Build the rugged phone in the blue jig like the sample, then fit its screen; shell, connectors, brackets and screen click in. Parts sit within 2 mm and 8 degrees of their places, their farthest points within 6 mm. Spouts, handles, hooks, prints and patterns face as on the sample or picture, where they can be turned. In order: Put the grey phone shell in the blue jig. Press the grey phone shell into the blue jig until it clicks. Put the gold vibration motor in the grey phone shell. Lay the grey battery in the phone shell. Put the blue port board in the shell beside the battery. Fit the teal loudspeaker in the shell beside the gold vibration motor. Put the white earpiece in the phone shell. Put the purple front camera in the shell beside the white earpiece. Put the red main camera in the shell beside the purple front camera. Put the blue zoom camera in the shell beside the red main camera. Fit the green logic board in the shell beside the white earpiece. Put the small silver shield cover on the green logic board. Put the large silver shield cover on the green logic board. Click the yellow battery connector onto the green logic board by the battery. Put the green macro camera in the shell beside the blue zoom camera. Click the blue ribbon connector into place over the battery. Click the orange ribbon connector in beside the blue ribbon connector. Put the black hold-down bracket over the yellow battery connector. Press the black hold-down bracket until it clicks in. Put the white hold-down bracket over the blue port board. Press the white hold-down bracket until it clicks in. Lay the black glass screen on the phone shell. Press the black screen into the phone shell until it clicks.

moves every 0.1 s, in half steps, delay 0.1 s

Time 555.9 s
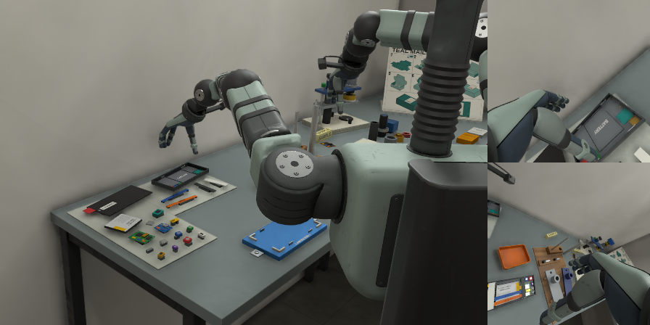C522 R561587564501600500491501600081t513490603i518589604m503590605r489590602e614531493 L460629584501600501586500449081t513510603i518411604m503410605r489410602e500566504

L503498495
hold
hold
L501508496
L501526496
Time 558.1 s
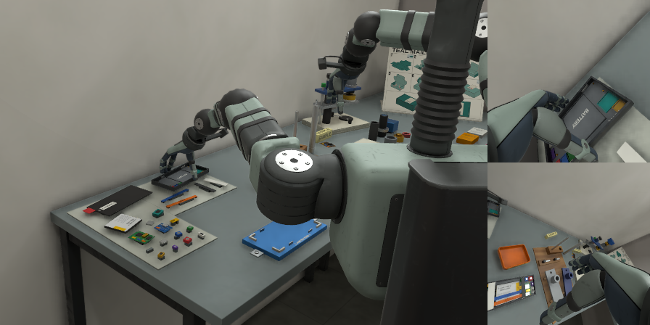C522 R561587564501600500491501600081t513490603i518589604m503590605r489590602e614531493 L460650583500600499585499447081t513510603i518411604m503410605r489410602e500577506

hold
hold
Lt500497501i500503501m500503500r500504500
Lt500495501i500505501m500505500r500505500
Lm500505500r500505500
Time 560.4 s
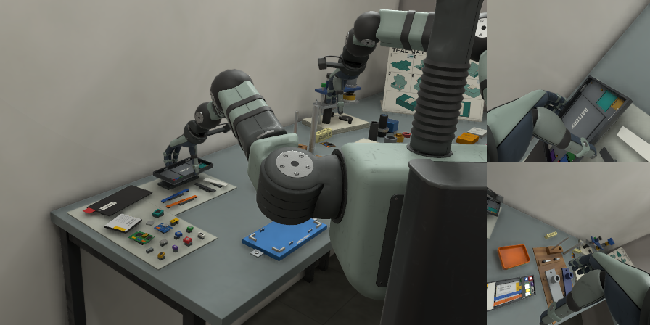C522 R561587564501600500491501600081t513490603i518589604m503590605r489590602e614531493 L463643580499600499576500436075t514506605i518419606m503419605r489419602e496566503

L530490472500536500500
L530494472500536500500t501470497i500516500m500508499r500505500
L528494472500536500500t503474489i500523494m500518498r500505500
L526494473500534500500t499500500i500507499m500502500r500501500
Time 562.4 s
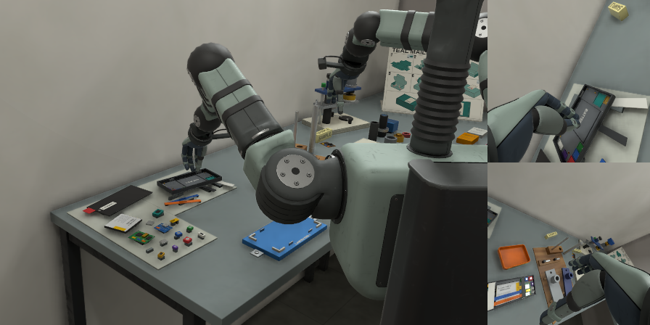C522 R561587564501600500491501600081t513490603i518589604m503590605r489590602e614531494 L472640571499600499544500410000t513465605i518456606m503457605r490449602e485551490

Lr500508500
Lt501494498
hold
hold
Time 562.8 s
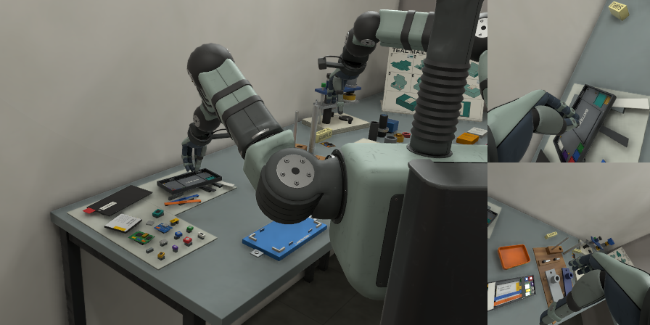C522 R561587564501600500491501600081t513490603i518589604m503590605r489590602e614531494 L472640572499600499544500410000t512463604i518456606m503455604r490458602e485551490

L503494495t501501500i500499500m500495501r499495501
L505488495t500521503i501480503m500479504r498480504
L503488495t500540501i500463501m500466503r499463502
Lt500541498i499461497m500466499r500462499
Lm500477497r502475496
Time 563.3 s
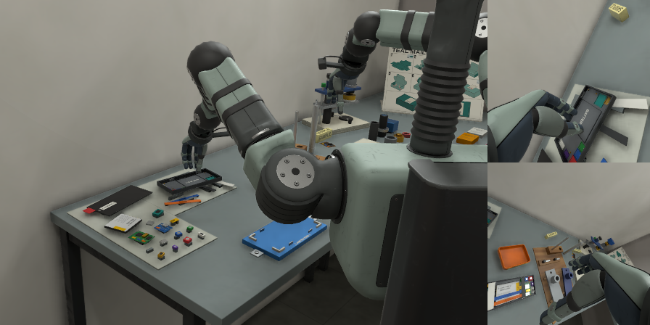C522 R561587564501600500491501600081t513490603i518589604m503590605r489590602e614531493 L472638571499600499544500410033t512482607i519437609m503435608r488438606e485550490

Lr501488497
hold
Li500496499
hold
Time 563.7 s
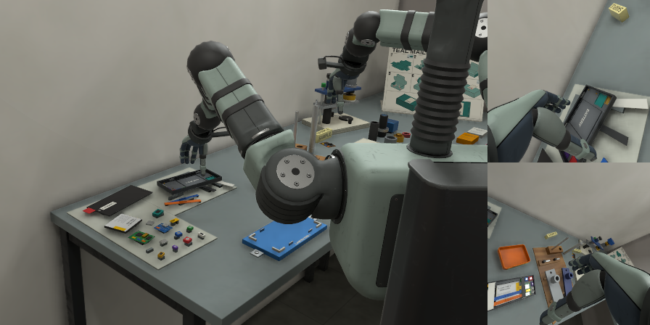C522 R561587564501600500491501600081t513490603i518589604m503590605r489590602e614531494 L472638571499600499544500410081t512508604i518416606m503412605r489412603e485550490

hold
L495504503500488498500
L486512512500476498500t500502500i500498500m500498500r500498500
L483520515497472497500
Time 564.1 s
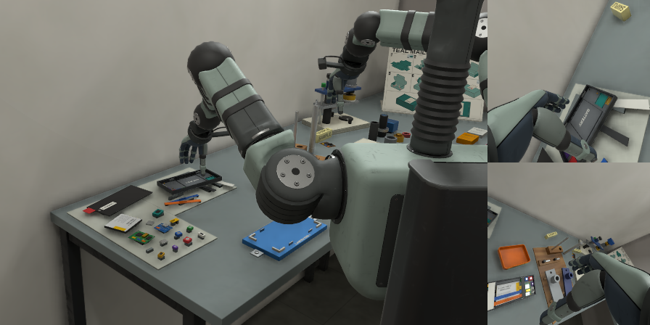C522 R561587564501600500491500600081t513490603i518589604m503590605r489590602e614531494 L472639572500600499548499412081t512509604i518412605m503412605r489412603e486551490

L483522515499472496500
L490522509500480498500
L496518501
L501510498
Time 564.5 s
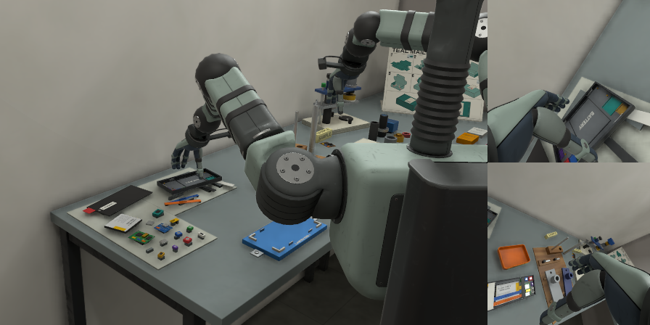C522 R561587564501600499491501600081t513490603i518589604m503590605r489590602e614531494 L468644575502600498563497423081t512511603i518412605m503410605r489410603e489557496

hold
L501498498
hold
hold
L501506498
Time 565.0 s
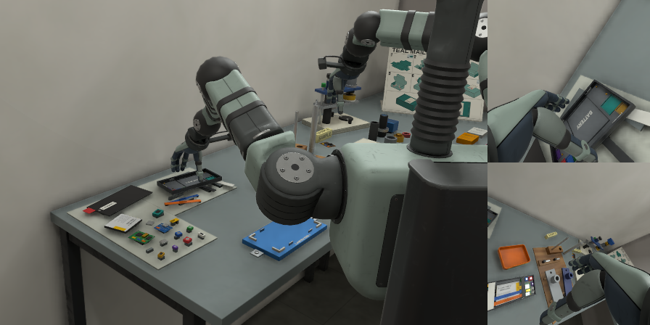C522 R561587564501600500491500600081t513490603i518589604m503590605r489590602e614531493 L468645575502600498564497423081t512511603i518412605m503410605r489410603e489559497

L501514498
L501516498
L501514498
hold
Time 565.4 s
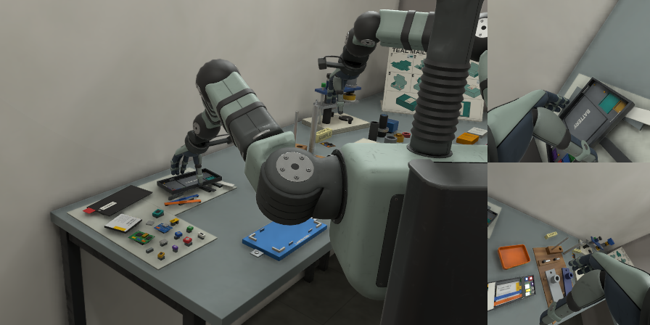C522 R561587564501600500491501600081t513490603i518589604m503590605r489590602e614531493 L468648575502600498564497423081t512511603i518412605m503410605r489410603e489560497

L503500497
hold
hold
Lt500494502i500502501m500502500r500502500
Lt500491502i500505501m500505500r500505500
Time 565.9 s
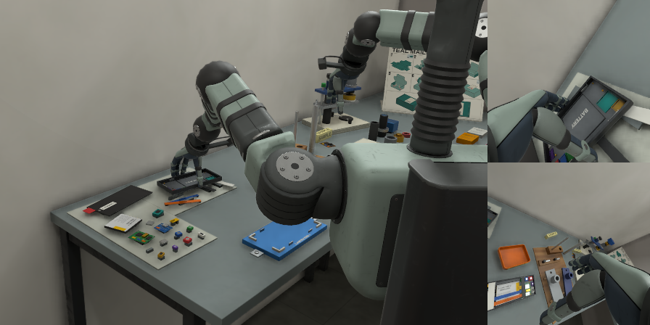C522 R561587564501600500491501600081t513490603i518589604m503590605r489590602e614531493 L468649575502600498564497423081t512511603i518412605m503410605r489410603e489561498

Lt500492501
Lt500499500i500499500m500505500r500504499
Lm500505500r500504500
Lt500493501i500505501m500501500r500505500
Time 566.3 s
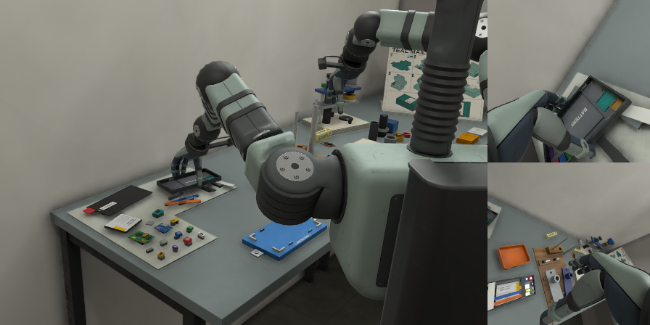C522 R561587564501600500491501600081t513490603i518589604m503590605r489590602e614531493 L468649575502600498564497423079t512506604i518414605m503415605r489415602e489561498

Lt501478502i500512502m500503500
Lt501466500i500517502m501506500
Lt501463499i499519502m501509500r501505501
Lm500510500
hold
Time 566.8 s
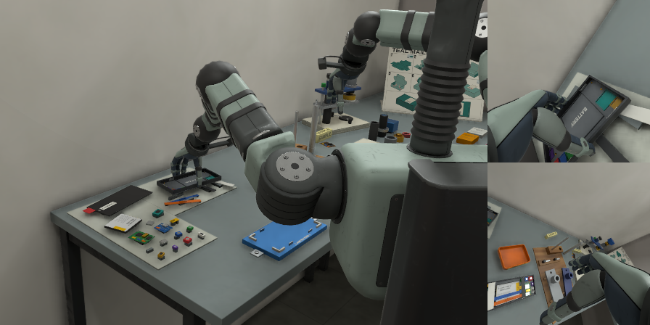C522 R561587564501600500491501600081t513490603i518589604m503590605r489590602e614531493 L468649575502600498564497423075t513503605i518416605m503416605r489416602e489561498

Lt500465498
Lr500505501
L501494498
L503480497
L505464495500504500500
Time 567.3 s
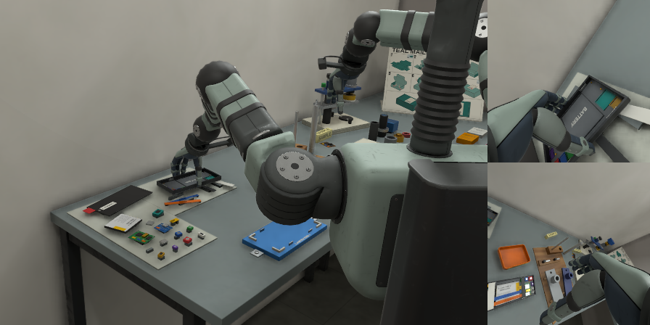C522 R561587564501600500491501600081t513490603i518589604m503590605r489590602e614531493 L468649575502600498564497423074t513503605i517416605m503416605r489416602e489561497

L515464486500516502500
L523472476500530502500
L528482472500536500500
L528488472500536500500t499465498i500520501m501510500
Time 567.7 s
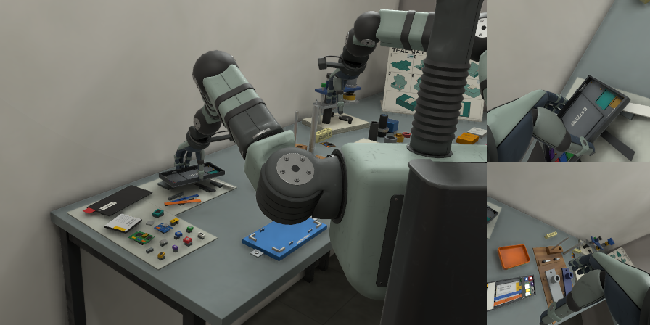C522 R561587564501600500491501600081t513490603i518589604m503590605r489590602e614531493 L470643572501600498554497416074t513503605i517416605m503416605r489416602e487554493

L528492472500536500500
L530492472502536500500
L530492472502536500500
L528494472500538500500
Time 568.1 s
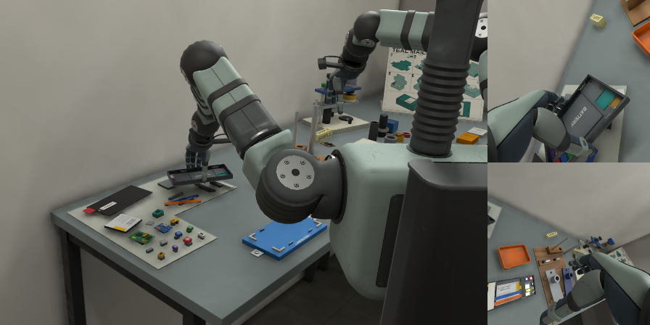C522 R561587564501600500491501600081t513490603i518589604m503590605r489590602e614531494 L476641566501600498528498404074t512503605i517416605m503416605r489416602e482549486

L528496472500538500500
L528496472500536500500
L528494472500536500500
L528494472500536500500
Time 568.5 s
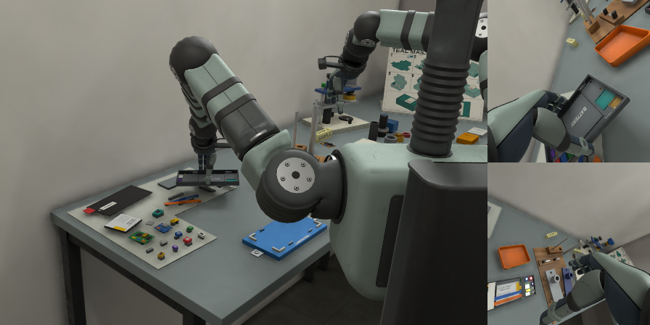C522 R561587564501600500491501600081t513490603i518589604m503590605r489590602e614531494 L482641561500600498500498400074t512503605i518416605m503416605r489416602e478547481

L530494472500536500500e484502485
L530496472500536500500
L528496472502536500500
L528496472500536500500
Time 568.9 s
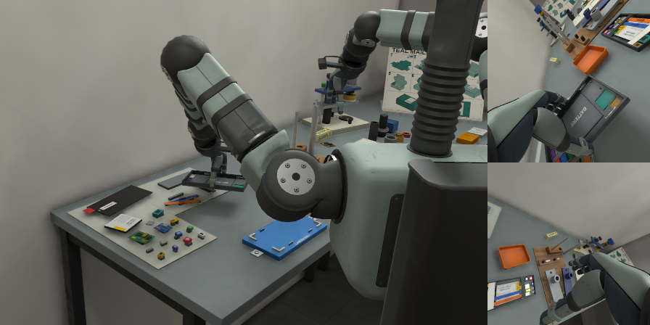C522 R561587564501600500491501600081t513490603i518589604m503590605r489590602e614531494 L488640555500600499472499404074t512503605i518416605m503416605r489416602e475546477

L528496472500536500500
L528496472500536500500
L528496472500536500500
L528496472500536500500
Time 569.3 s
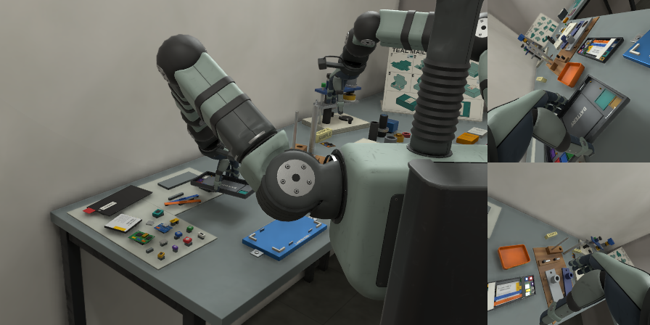C522 R561587564501600500491501600081t513490603i518589604m503590605r489590602e614531494 L494639549500600499446499416074t512503605i518416605m503416605r489416602e473545475

L530498472500536500500
L528498472500536500500
L528498472500536500500
L528498472500536500500
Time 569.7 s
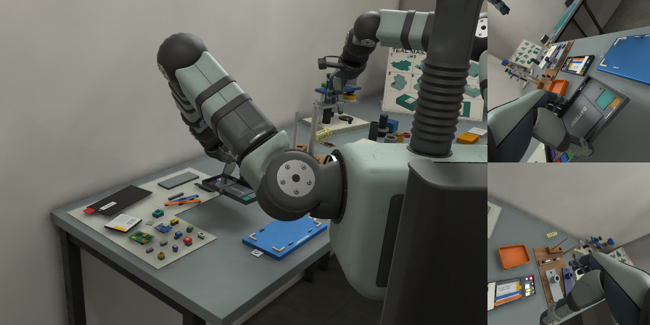C522 R561587564501600500491501600081t513490603i518589604m503590605r489590602e614531494 L500639543500600499425499434074t512503605i518416605m503416605r489416602e474545475

L528500472500536500500
L530500472500536500500
L530500472500536500500
L530500472500536498500
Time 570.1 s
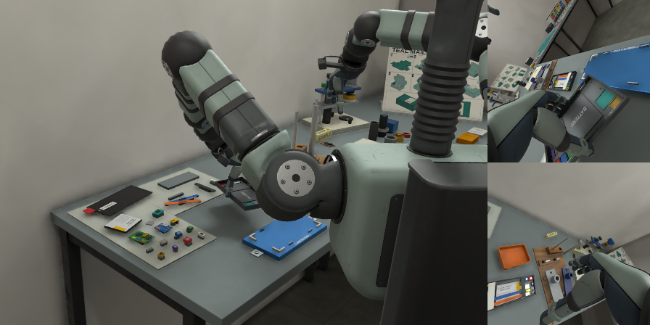C522 R561587564501600500491501600081t513490603i518589604m503590605r489590602e614531494 L506639537500600500410499457074t512503605i518416605m503416605r489416602e476544476

L528500472498536499500
L528500472500536500500t499466498i500520502
L528500472500536500500
L530500472500536500500
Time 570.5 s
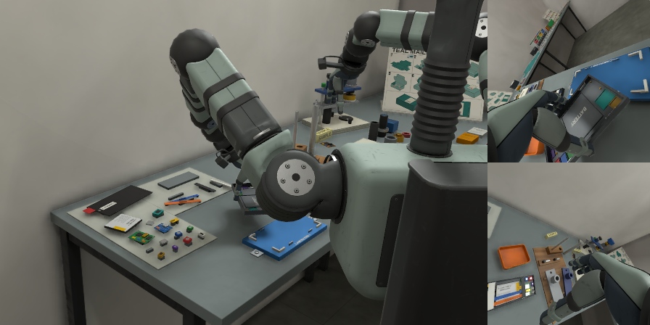C522 R561587564501600500491501600081t513490603i518589604m503590605r489590602e614531494 L512640531500600499401500484074t512503605i518416605m503416605r489416602e479543479

L530500472500536500500
L530500472500538500500e521500518
L528502472500538500500
L528502472500536500500
